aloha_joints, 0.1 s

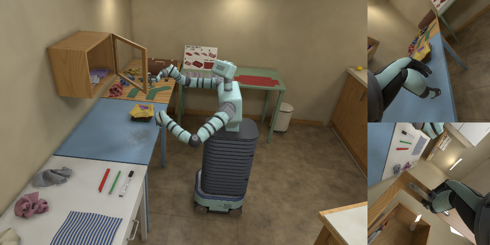R joints 89 27 -31 87 63 -62 -43, 649 52 455, 98 12 -18, -12 99 0, 0, tips 12 39 102, 18 41 105, 3 37 102. L joints 53 55 -29 95 114 -80 -8, 548 181 141, 5 -13 -99, -39 91 -14, 42, tips 12 -12 104, 18 -67 105, 4 -67 105. Torso joints 218. Base. Camera 289 1805 1227, 4 -84 -54, -100 -8 5
[0.918, 0.960, -0.499, 1.661, 1.983, -1.395, -0.137, 0.53, 0.012, -0.012, 0.104, 0.018, -0.067, 0.105, 0.004, -0.067, 0.105, 1.545, 0.476, -0.543, 1.511, 1.092, -1.076, -0.753, 0.00, 0.012, 0.039, 0.102, 0.018, 0.041, 0.105, 0.003, 0.037, 0.102, 0.218, 0.000, 0.000, 0.000]

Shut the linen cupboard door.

[0.916, 0.962, -0.497, 1.663, 1.984, -1.394, -0.137, 0.53, 0.013, -0.012, 0.105, 0.018, -0.067, 0.105, 0.003, -0.067, 0.105, 1.581, 0.418, -0.562, 1.423, 1.025, -1.044, -0.751, 0.00, 0.017, 0.066, 0.084, 0.015, 0.017, 0.091, 0.005, 0.032, 0.099, 0.218, 0.000, 0.000, 0.000]
